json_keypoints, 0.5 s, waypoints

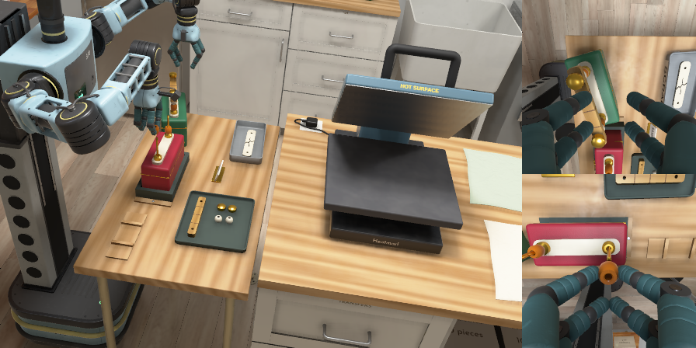R 339 -94 232, 0 0 -100, 0 -100 0, 16, tips 18 -16 130, 19 16 130, -19 7 128, -19 -7 128. L 361 267 261, 0 0 -100, 100 -1 0, 35, tips 18 26 131, 19 -25 131, -19 -25 131, -19 25 131. Base. Camera 736 -1334 1090, -4 79 -61, 99 12 9
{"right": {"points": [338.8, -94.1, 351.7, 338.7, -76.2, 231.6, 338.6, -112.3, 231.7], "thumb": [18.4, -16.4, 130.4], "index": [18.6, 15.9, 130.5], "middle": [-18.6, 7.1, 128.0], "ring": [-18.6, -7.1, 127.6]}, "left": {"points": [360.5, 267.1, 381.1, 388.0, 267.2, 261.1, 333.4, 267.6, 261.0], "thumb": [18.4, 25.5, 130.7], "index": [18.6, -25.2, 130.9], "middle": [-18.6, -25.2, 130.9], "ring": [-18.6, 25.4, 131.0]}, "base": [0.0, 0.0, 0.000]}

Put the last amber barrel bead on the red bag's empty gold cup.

{"right": {"points": [341.0, -93.8, 320.3, 341.3, -83.7, 200.3, 341.4, -104.7, 200.4], "thumb": [18.5, -10.0, 127.9], "index": [19.6, 4.9, 126.5], "middle": [-18.6, 5.5, 126.7], "ring": [-18.6, -5.7, 126.9]}, "left": {"points": [360.3, 267.1, 380.6, 387.6, 267.2, 260.7, 333.1, 267.6, 260.6], "thumb": [18.4, 24.9, 130.6], "index": [18.6, -25.3, 130.9], "middle": [-18.6, -25.3, 130.9], "ring": [-18.6, 25.0, 130.9]}, "base": [0.3, 0.1, 0.000]}
